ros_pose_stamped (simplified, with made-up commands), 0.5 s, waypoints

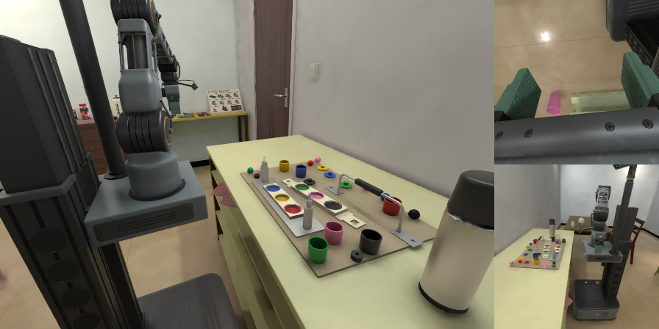R 173 421 1053, 0 0 -100, 0 -100 0, 94. Base. Camera 91 -641 1181, 34 86 -37, 92 -38 -4
pose: {position: {x: 0.1733, y: 0.4207, z: 1.0525}, orientation: {x: 1.000, y: 0.000, z: -0.001, w: 0.000}}
gripper: {position: 0.0940}
base: {forward: 0.0000, left: 0.0000, turn_left: 0.000}

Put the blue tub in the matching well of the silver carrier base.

pose: {position: {x: 0.1720, y: 0.4213, z: 1.0524}, orientation: {x: 1.000, y: 0.000, z: 0.000, w: 0.000}}
base: {forward: 0.0101, left: -0.0005, turn_left: -0.092}
